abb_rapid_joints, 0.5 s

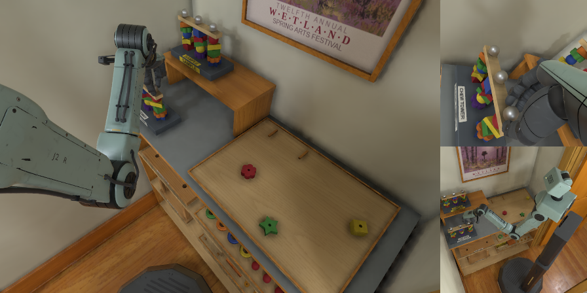R joints -18 13 111 5 -86 -7, 603 204 175, 3 1 -100, 90 43 3, 26, tips 18 34 148, 32 79 149, 7 79 149, -13 50 71. Torso joints 833. Base. Camera 55 -283 678, 59 25 -76, 39 -92 0
MoveAbsJ [-17.6,13.4,110.9,4.8,-86.0,-6.7], vmax, fine, tool0;
g_MoveTo 25.5;
Set_thumb [17.6,34.4,148.0];
Set_index [31.9,79.2,149.3];
Set_middle [7.3,78.9,149.3];
Set_ring [-13.2,50.2,70.8];
Set_torso [832.8];
Set_base [0.0,0.0,0.0];

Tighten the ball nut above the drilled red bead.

MoveAbsJ [-17.6,13.4,110.8,4.7,-86.1,-6.5], vmax, fine, tool0;
g_MoveTo 16.0;
Set_thumb [19.5,40.8,148.4];
Set_index [30.6,73.6,149.8];
Set_middle [8.1,72.6,149.5];
Set_ring [-13.2,48.1,80.0];
